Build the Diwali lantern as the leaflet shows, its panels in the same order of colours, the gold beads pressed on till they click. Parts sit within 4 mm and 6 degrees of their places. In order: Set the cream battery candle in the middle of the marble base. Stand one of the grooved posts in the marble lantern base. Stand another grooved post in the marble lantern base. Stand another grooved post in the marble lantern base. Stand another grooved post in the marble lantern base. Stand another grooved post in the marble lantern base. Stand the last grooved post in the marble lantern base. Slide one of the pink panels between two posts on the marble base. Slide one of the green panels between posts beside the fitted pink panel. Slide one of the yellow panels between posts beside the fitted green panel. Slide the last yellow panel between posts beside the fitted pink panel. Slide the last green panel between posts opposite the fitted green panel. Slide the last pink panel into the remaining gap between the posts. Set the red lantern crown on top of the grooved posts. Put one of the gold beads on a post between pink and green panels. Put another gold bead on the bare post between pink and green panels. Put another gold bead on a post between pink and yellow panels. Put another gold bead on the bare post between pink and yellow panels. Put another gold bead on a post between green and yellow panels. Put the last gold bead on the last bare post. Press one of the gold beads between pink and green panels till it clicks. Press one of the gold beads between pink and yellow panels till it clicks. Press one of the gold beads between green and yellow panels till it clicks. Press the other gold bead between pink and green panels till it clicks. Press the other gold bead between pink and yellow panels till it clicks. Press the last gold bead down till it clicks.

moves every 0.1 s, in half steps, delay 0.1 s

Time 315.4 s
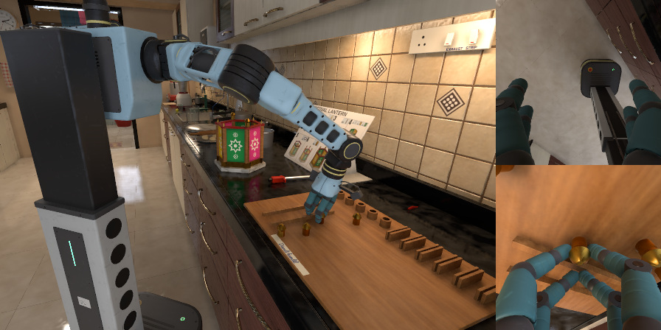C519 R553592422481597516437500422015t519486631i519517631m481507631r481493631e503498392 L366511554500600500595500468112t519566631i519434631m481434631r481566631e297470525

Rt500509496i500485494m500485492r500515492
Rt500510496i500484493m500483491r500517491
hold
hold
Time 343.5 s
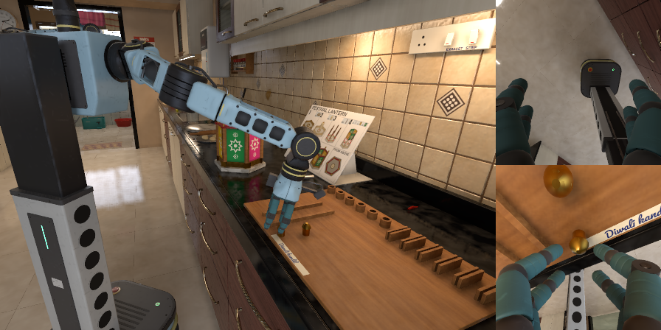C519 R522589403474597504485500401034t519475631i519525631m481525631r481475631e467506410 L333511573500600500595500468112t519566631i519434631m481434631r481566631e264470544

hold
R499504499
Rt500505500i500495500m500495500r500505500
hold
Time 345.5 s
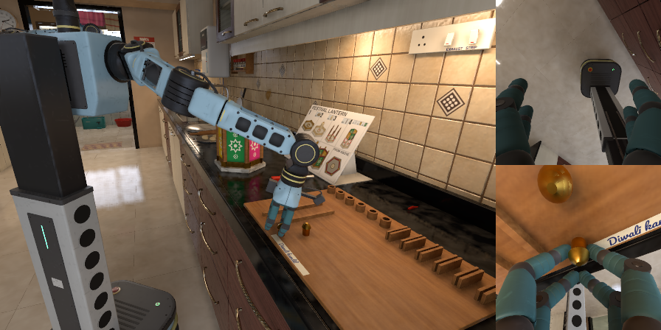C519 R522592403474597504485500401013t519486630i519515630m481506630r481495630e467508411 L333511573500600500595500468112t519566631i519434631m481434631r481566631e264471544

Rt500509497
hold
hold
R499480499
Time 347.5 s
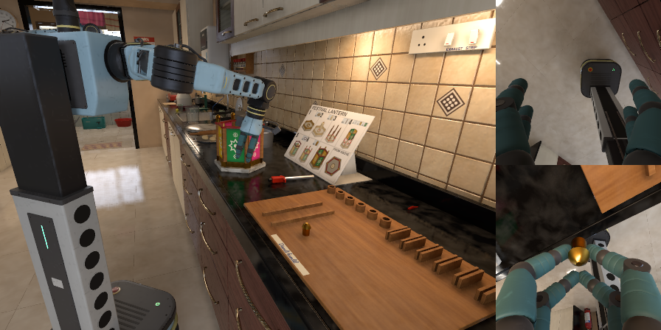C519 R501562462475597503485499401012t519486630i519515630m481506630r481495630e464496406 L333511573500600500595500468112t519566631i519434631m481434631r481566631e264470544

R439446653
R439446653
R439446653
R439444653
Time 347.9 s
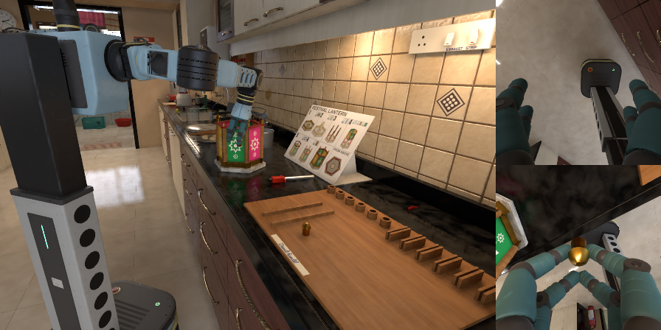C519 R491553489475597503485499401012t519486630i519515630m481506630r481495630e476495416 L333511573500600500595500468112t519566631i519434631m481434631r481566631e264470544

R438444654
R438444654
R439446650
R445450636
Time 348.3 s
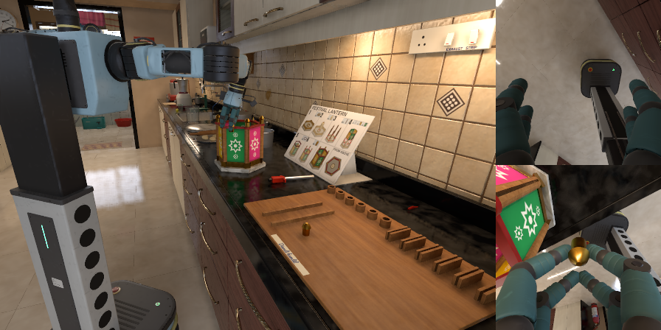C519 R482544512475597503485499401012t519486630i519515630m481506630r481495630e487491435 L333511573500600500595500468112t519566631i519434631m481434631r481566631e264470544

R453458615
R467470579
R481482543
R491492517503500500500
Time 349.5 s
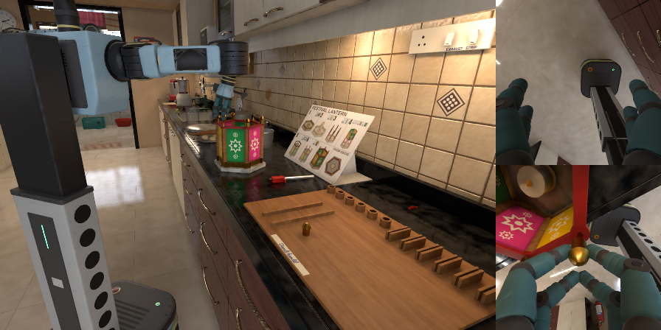C519 R474540534474597504485500401012t519486630i519515630m481506630r481495630e493487455 L333511573500600500595500468112t519566631i519434631m481434631r481566631e264470544

R499516499
hold
hold
hold
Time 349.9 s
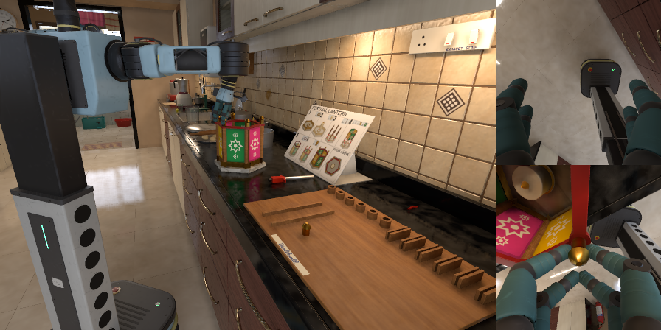C519 R474544534475597504485500401012t519486630i519515630m481506630r481495630e493488455 L333511573500600500595500468112t519566631i519434631m481434631r481566631e264470544

hold
hold
Rt500505499i500493498m500493497r500507497
R499498499t500499500i500500501m500499500r500499500
Rt500498500i500502500m500502500r500498500
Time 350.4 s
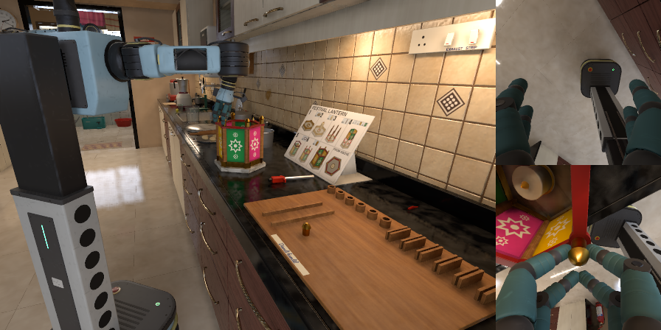C519 R474544534475597504485501401014t519486630i519516631m481507630r481494631e493488455 L333511573500600500595500468112t519566631i519434631m481434631r481566631e264470544

R499498499t500496500i500504500m500504500r500496500
Rt500492500i500508500m500513500r500487500
Ri500508500m500513500r500487500
Rt500497500i500503500r500489500
Ri500499500
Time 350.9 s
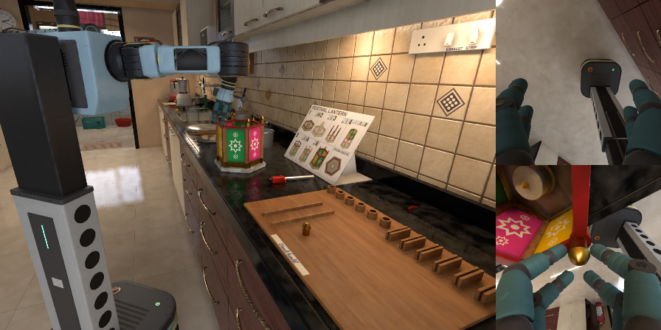C519 R474544534475597504485501401028t519478631i519522631m481516631r481484631e493488455 L333511573500600500595500468112t519566631i519434631m481434631r481566631e264470544

R500486497t500498500i500501500m500506500r500494500
R500464497
R504444487500502500500
R513432468500504500500
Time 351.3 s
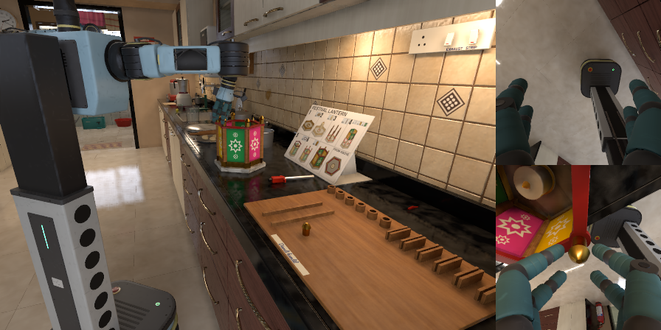C519 R474542534475597505485501401031t519476631i519524631m481524631r481476631e493488455 L333511573500600500595500468112t519566631i519434631m481434631r481566631e264470544

R531448437499510499500i500501500
R549486400496516496500
R563522375494522494500e468532383 Le501502501
R572546359496524493500
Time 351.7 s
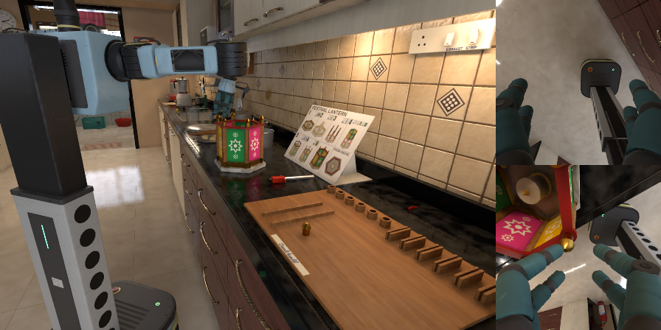C519 R478534526476597505481501402033t519476631i519525631m481525631r481475631e491488447 L333511573500600500595500468112t519566631i519434631m481434631r481566631e264470544

R573558354496526493500
R574562351493526493500
R574562351493526493500e427528387
R575562350492526491500e425526402
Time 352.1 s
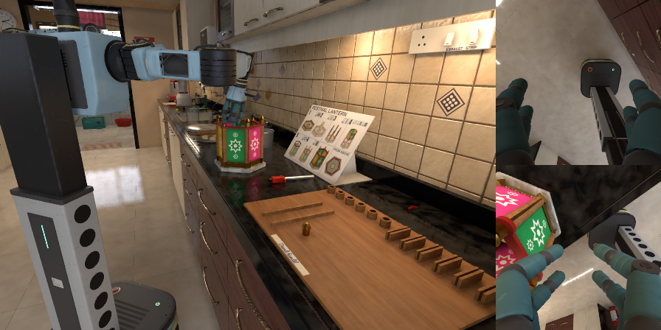C519 R489542505480598507468500405033t519476631i519525631m481525631r481475631e484494427 L333511573500600500595500468112t519566631i519434631m481434631r481566631e264471544

R574562349493526490500
R575562347493526490500
R575562347495526491500
R576562349495528491500e440504449
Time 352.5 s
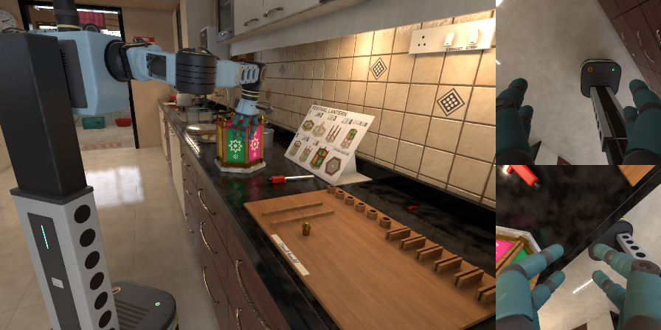C519 R501551483485599506455499411033t519476631i519525631m481525631r481475631e472497412 L333511573500600500595500468112t519566631i519434631m481434631r481566631e264470544

R576562349493528490500e447506459
R578562347493528490500e457508469
R576562346493526490500e464508477
R575564347492526491500e475510485
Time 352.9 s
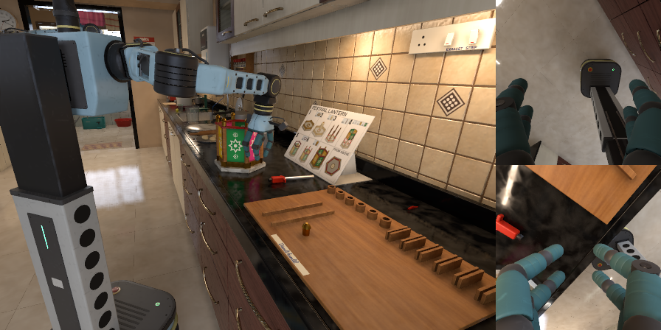C519 R513561460489599506442499418033t519476631i519525631m481525631r481475631e463498405 L333511573500600500595500468112t519566631i519434631m481434631r481566631e264471544

R575562347493526490500e489512494
R576562349493526490500e499514501
R576562349493526490500e510520510
R576562349493526490500
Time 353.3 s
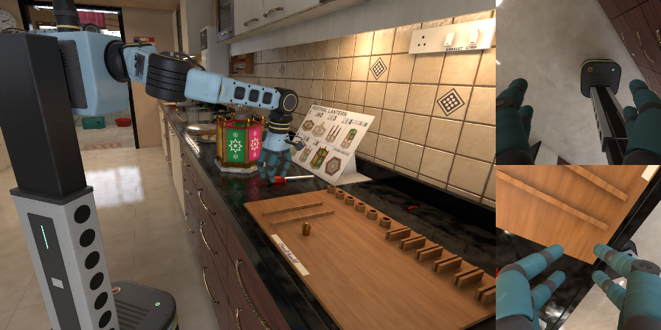C519 R525571438494600505432499427033t519476631i519525631m481525631r481475631e460500404 L333511573500600500595500468112t519566631i519434631m481434631r481566631e264471544

R571558357493526490500
R563552372493522490500
R547538402493518493500
R529522438
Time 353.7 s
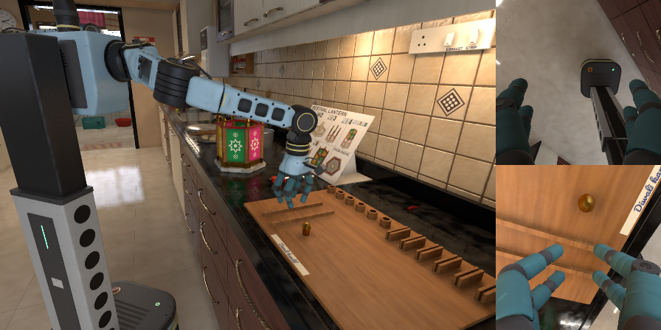C519 R536580416498600503422500437033t519476631i519525631m481525631r481475631e464503407 L333511573500600500595500468112t519566631i519434631m481434631r481566631e264470544

hold
hold
hold
hold
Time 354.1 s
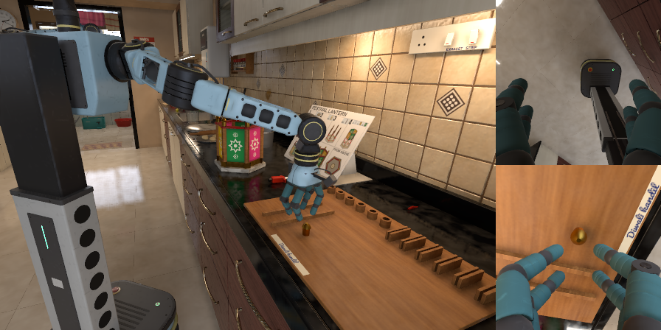C519 R540583408499600501419500441033t519476631i519525631m481525631r481475631e467505410 L334511573500600500595500468112t519566631i519434631m481434631r481566631e264470544

hold
R500522497499500499500
R502546493497500497500
R501560496
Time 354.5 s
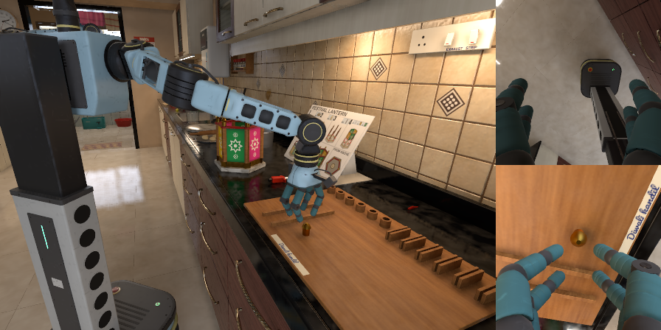C519 R540584408500600501419500441033t519476631i519525631m481525631r481475631e467505410 L333511573500600500595500468112t519566631i519434631m481434631r481566631e264470544

R501558496
R499540499
R499522499
hold
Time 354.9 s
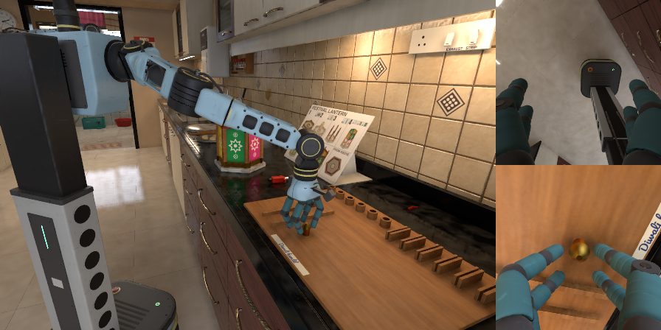C519 R541593408501600500419500441033t519476631i519525631m481525631r481475631e469509413 L334511573500600500595500468112t519566631i519434631m481434631r481566631e264470544

Rt500504500i500495500m500496500r500504500
hold
Rm500496500r500504500
Rt500504500i500495500m500496500r500504500
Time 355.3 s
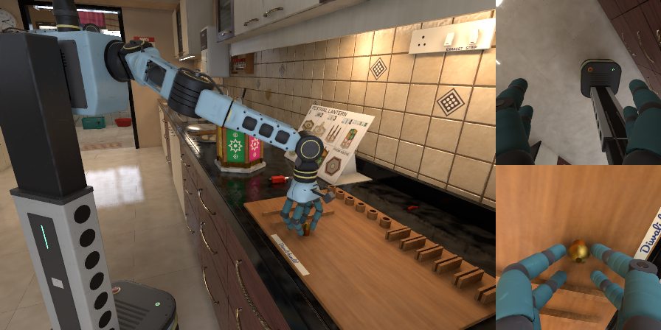C519 R541593407501600500419500441026t519479631i519521631m481522631r481478631e470509414 L333511573500600500595500468112t519566631i519434631m481434631r481566631e264470544

Ri500495500m500496500r500504500
Rt500504500m500496500r500504500
Rt500504500i500495500m500496500r500504500
Ri500495500m500496500r500504500
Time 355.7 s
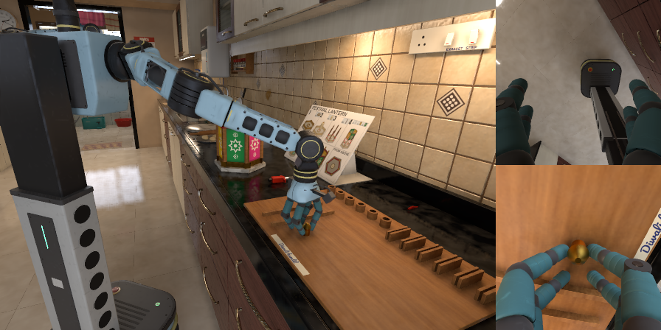C519 R541593407501600500419500441018t519482631i519517631m481518631r481482631e470509414 L333511573500600500595500468112t519566631i519434631m481434631r481566631e264470544

Rt500499500i500500501m500496500r500504500
Ri500501499m500496500r500504500
Rt500499500i500501499m500496500r500504500
Rm500496500r500504500
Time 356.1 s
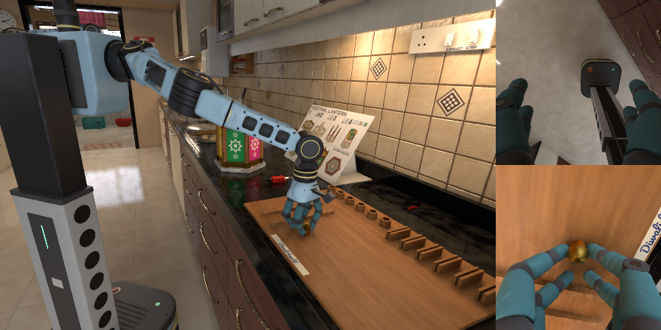C519 R541593407501600500419500441017t519483631i519516631m481513631r481487631e470509414 L333511573500600500595500468112t519566631i519434631m481434631r481566631e264470544

Rm500496500r500504500
Rm500496500r500504500
Rm500496500r500504500
Ri500501500m500496500r500504500
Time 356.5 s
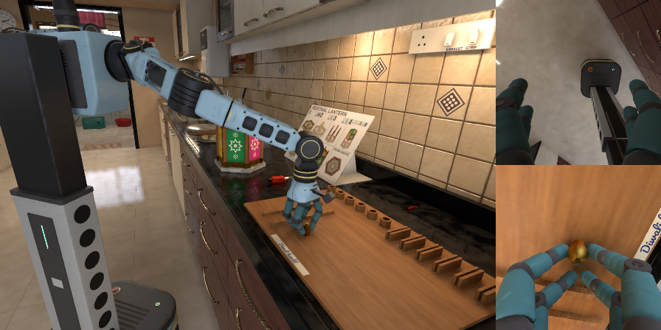C519 R541593407501600500419500441017t519482631i519516631m481509631r481492631e470509414 L333511573500600500595500468112t519566631i519434631m481434631r481566631e264470544

Rm500496500r500504500
Rt500503499i500495499m500496498r500504498
Rt500504500i500496500m500497500r500503500
hold
Rt500502499i500497499m500495498r500505498
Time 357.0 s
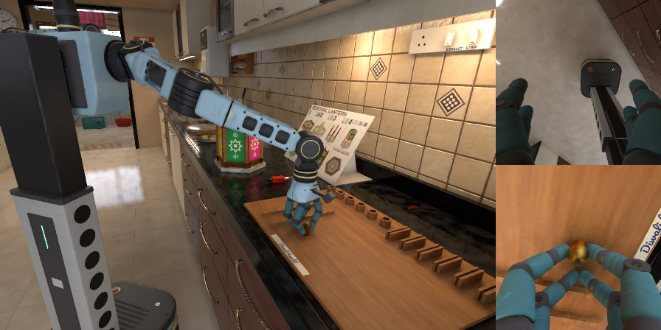C519 R541593407501600500419500441015t519484631i519515631m481507631r481493631e470509414 L333511573500600500595500468112t519566631i519434631m481434631r481566631e264470544

Rt500505497i500490496m500489494r500511494
Rt500509496i500484493m500484491r500517491
hold
Rm500484492
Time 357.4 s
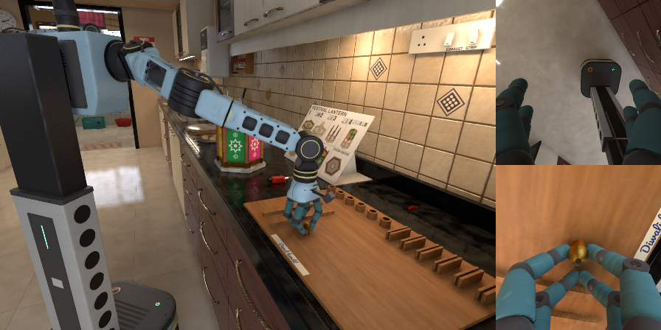C519 R541593407501600500419500441013t519485630i519514630m481506631r481495631e470509414 L333511573500600500595500468112t519566631i519434631m481434631r481566631e264470544

hold
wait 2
R499478499e492496491
R497456503
R492432524500498500500
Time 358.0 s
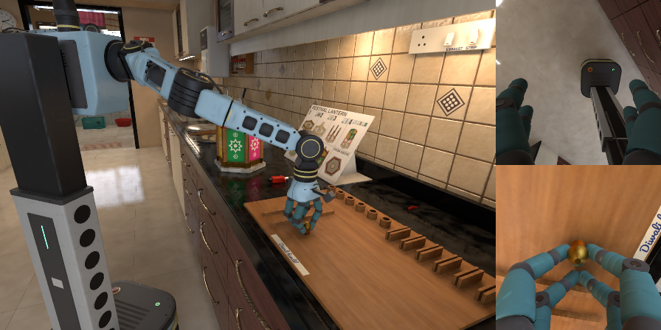C519 R541592408501600500419501441012t519485630i519514630m481506631r481495631e469509414 L334511573500600500595500468112t519566631i519434631m481434631r481566631e264470544

R485418551
R478414590500496500500
R471418623500494500500e482464476
R466422646501492501500e489472486
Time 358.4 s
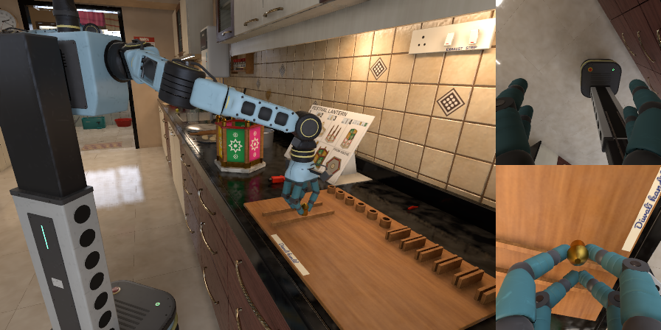C519 R539581416501600499420501440012t519485630i519514630m481505631r481495631e466504409 L333511572500600500595500468112t519566631i519434631m481434631r481566631e264470544

R462426656501492501500e503480497
R463426661501492501500e515478507
R462428662501494501500e524484516
R462428662501492501500e533488526
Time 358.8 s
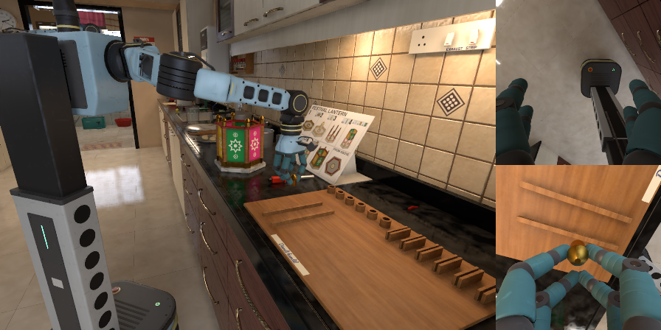C519 R535571436501600499422501437012t519485630i519514630m481505631r481495631e465499407 L333511573500600500595500468112t519566631i519434631m481434631r481566631e264470544

R462428662501492501500
R463428661501492501500
R463428661501492501500
R460428660e561486566
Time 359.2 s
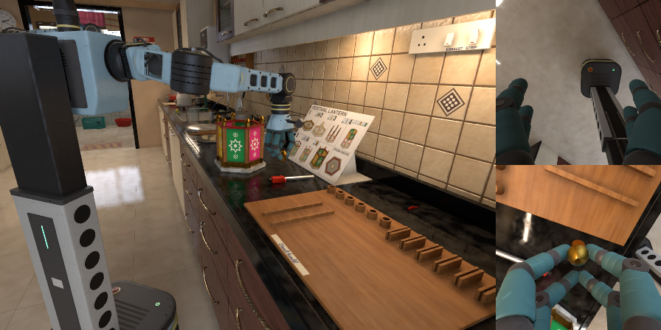C519 R529558464501600499425500434012t519485630i519514630m481505631r481495631e471497412 L333511573500600500595500468112t519566631i519434631m481434631r481566631e264470544

R460428660501492501500e562488576
R462428659e565484590
R462426659500492500500e562478599
R463430661500492500500
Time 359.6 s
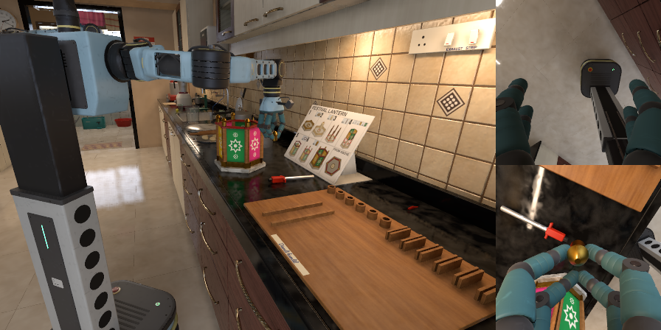C519 R524549486501600499427500431012t519485630i519514630m481505631r481495631e481494423 L333511573500600500595500468112t519566631i519434631m481434631r481566631e264470544

R462434662500492500500
R462444665503492500500
R460452666503492500500
R460464669503492500500
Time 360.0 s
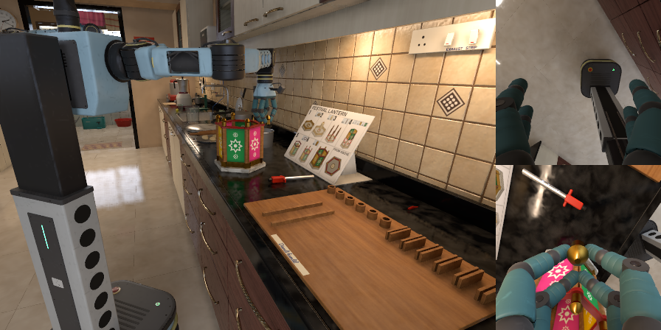C519 R518538514501600499431500428012t519485630i519514630m481505631r481495631e490490441 L333511573500600500595500468112t519566631i519434631m481434631r481566631e264470544

R459474670501492499500
R460488672501492499500e496468663
R459500673501492499500
R461510673501494499500
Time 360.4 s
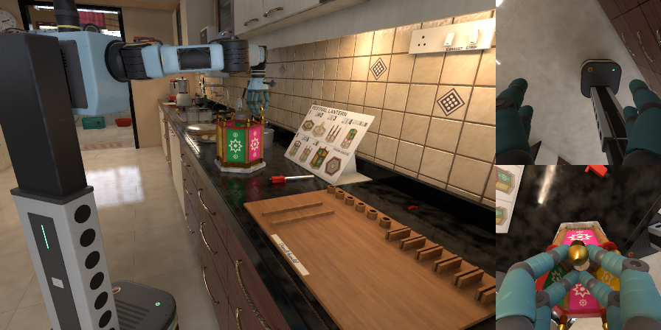C519 R513534538501600499433500425012t519485630i519514630m481505631r481495631e493485464 L333511573500600500595500468112t519566631i519434631m481434631r481566631e264470544

R463520669501494499500
R466526652501494499500
R469528627504494499500
R480522583
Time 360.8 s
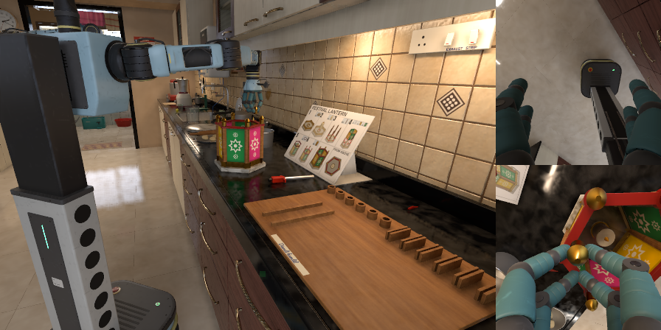C519 R507537567500600498436499423012t519485630i519514630m481505631r481495631e486483491 L333511573500600500595500468112t519566631i519434631m481434631r481566631e264471544

R489512544
hold
R500500500501500499500
R501500496
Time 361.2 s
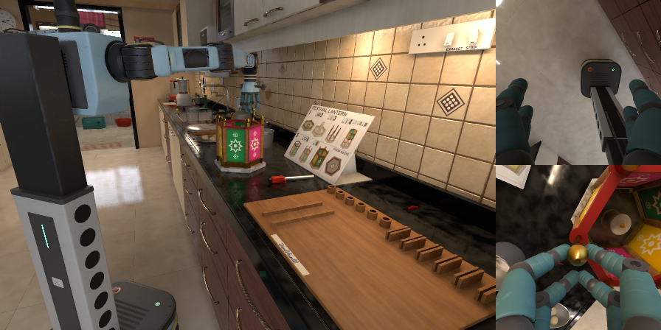C519 R505539575500600500437500422012t519485630i519514630m481505631r481495631e479484502 L333511573500600500595500468112t519566631i519434631m481434631r481566631e264471544

hold
hold
R501506496
R502512493
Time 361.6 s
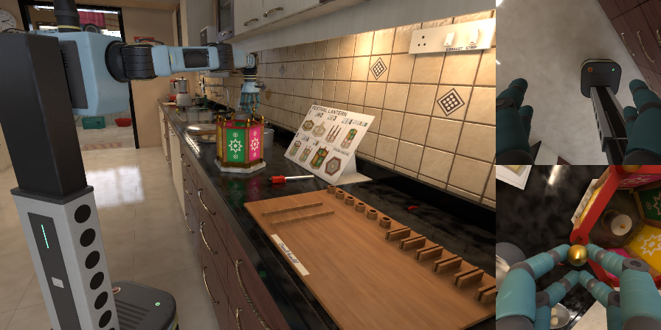C519 R506539575501600500437500422012t519485630i519514630m481505631r481495631e479484503 L333511573500600500595500468112t519566631i519434631m481434631r481566631e264471544

R503518492
R502524493
R500526494
R499526496
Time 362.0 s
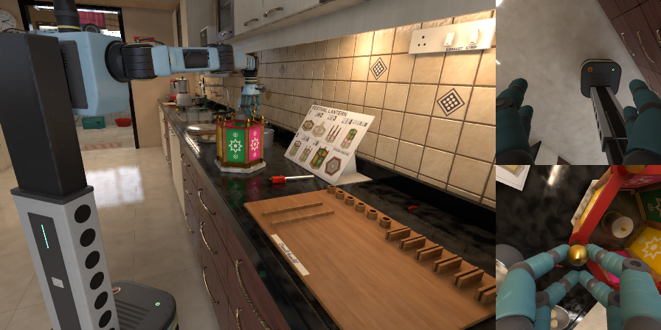C519 R506542574501600500437500422012t519485630i519514630m481505631r481495631e479485502 L333511573500600500595500468112t519566631i519434631m481434631r481566631e264471544

R497518497
hold
hold
hold
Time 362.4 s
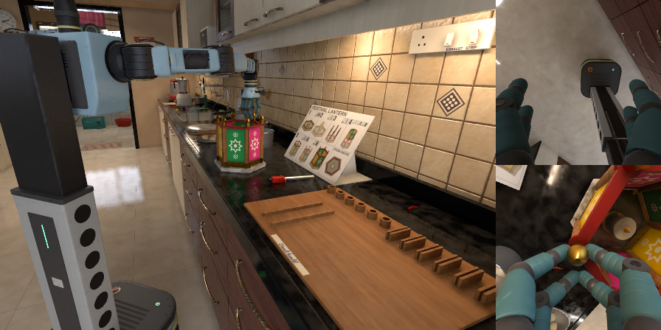C519 R506545574501600500437500422012t519485630i519514630m481505631r481495631e479487502 L333511573500600500595500468112t519566631i519434631m481434631r481566631e264471544

hold
R500500497501500501500
Rt500504498i500493497m500492496r500508496
Rt500499500i500501500m500499500r500499500
Rt500498500i500502500m500502500r500498500
Rt500496500i500504500m500504500r500496500
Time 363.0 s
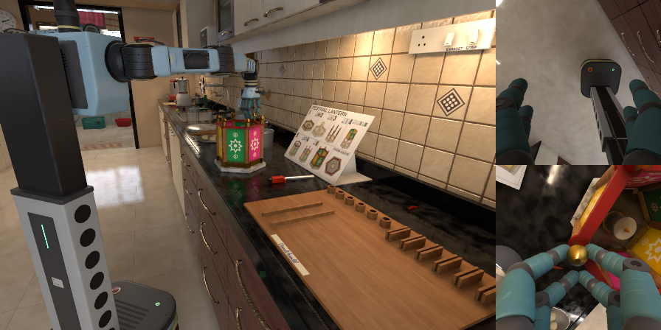C519 R506545574500600500437500422014t519484630i519514630m481506631r481494631e479487502 L333511573500600500595500468112t519566631i519434631m481434631r481566631e264471544

Rt500492501i500508501m500513500r500488500
R497498497m500514500r500486500
Rt500498501i500504501
Ri500501500
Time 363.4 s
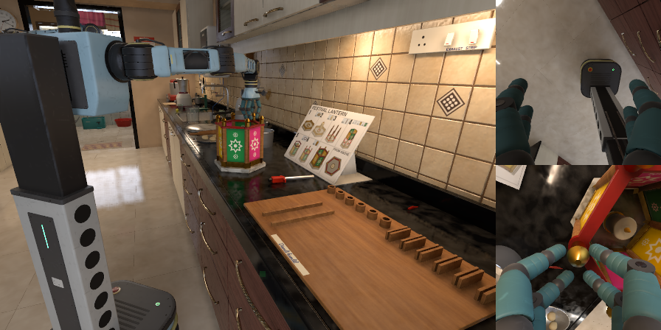C519 R506546574500600500437500422025t519478630i519520631m481513631r481486631e479487502 L333511573500600500595500468112t519566631i519434631m481434631r481566631e264471544

R497486497t500499500i500503500m500506500r500495500
R499466499t500498500r500496500
R490442498t500505500i500495500m500495500r500506500
R473422501t500505500i500495500m500495500r500506500
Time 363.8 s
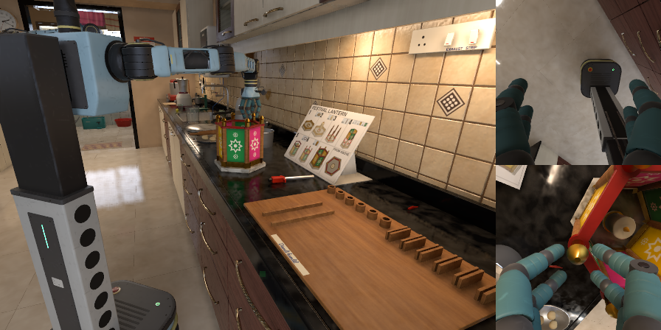C519 R506544574500600500437500422031t519476631i519524631m481524631r481476631e480486502 L333511573500600500595500468112t519566631i519434631m481434631r481566631e264471544

R439430506t500505500i500495500m500495500
R399460514t500505500i500495500m500495500r500506500
R375490517t500505500i500495500m500495500r500506500
R374508519t500505500i500495500m500495500r500506500
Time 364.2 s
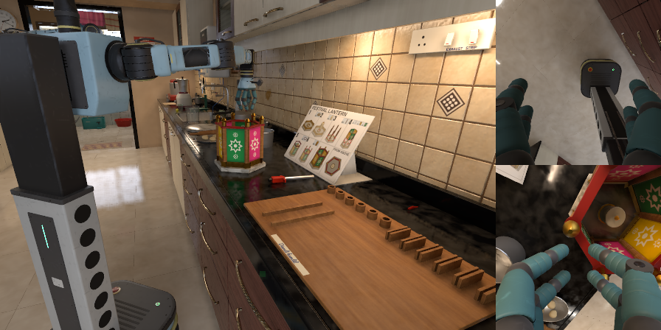C519 R499534575500600500437501422019t519482631i519518631m481518631r481483631e480482501 L333511573500600500595500468112t519566631i519434631m481434631r481566631e264471544

R399512514t500505500i500495500m500495500r500506500
R436510506t500505500i500495500m500495500r500506500
Rt500505500i500495500m500495500r500506500
Rt500505500i500495500m500495500r500506500
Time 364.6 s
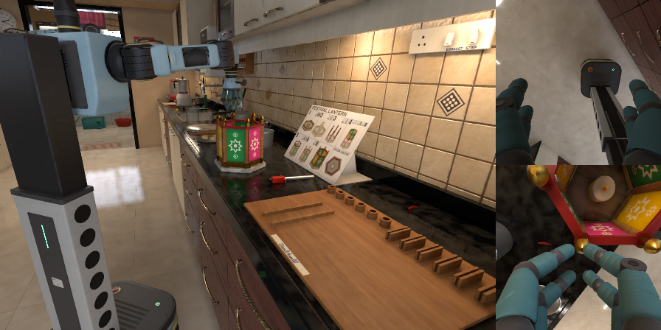C519 R483535578501600500437501422007t519489631i519512631m481512631r481490631e479482501 L333511573500600500595500468112t519566631i519434631m481434631r481566631e264471544

Rt500505500i500495500m500495500
Rt500504500i500495500m500495500
Rt500503499i500495498m500494498r500506498
Rt500507497i500489495m500488495r500512495
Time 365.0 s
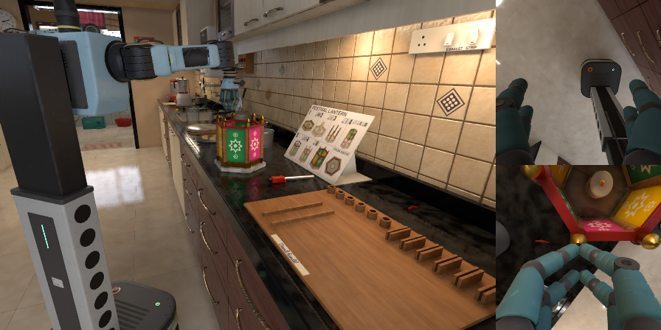C519 R481536578500600500437500422000t519494631i519507631m481507632r481495632e479482501 L333511573500600500595500468112t519566631i519434631m481434631r481566631e264471544

Rt500504498i500494497m500494497r500507497
Rm500494497
Ri500494498
Ri500495498r500505497
hold
Rm500495497
R499498496
Rt500503499m500495498
Rm500495498
R500504497t500502498
R499512499r500504498
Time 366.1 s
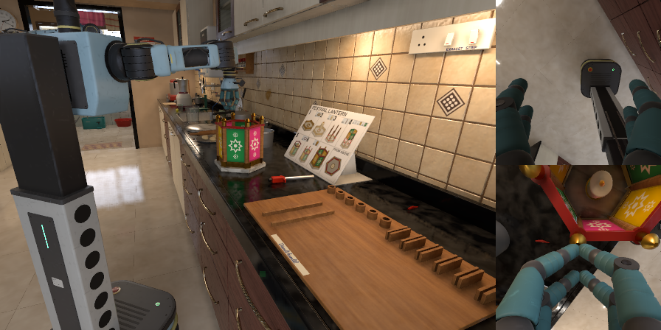C519 R481536578500600500437500422000t519495631i519507631m481507631r481495631e480482501 L333511573500600500595500468112t519566631i519434631m481434631r481566631e264471544

R499518499m500495498
R499520499i500496498
R501522499t500503499
R501524499
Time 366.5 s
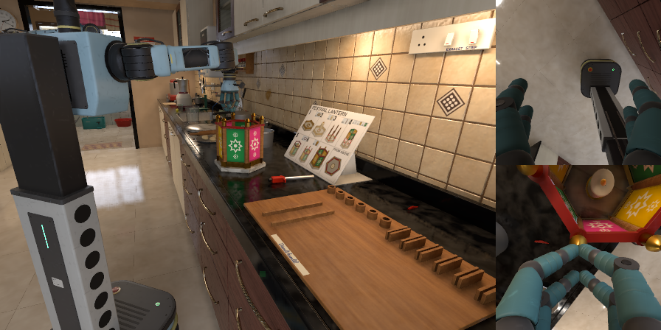C519 R481538578500600500437500422000t519494630i519507631m481507631r481495631e480483501 L333511573500600500595500468112t519566631i519434631m481434631r481566631e264471544

R501526499t500505498i500492496m500492496r500510496
R503532500
R506532500t500505499m500491497
R506530500i500491497
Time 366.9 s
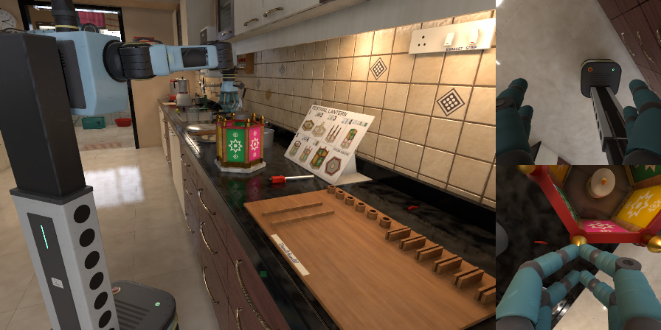C519 R481539578501600500437501422000t519494630i519507630m481507631r481496631e479484502 L332511572501600500595499468112t519566631i519434631m481434631r481566631e264471544

R504518499t500506499
R503504497i500491497
R501488496500500503500
R499474493e504482487
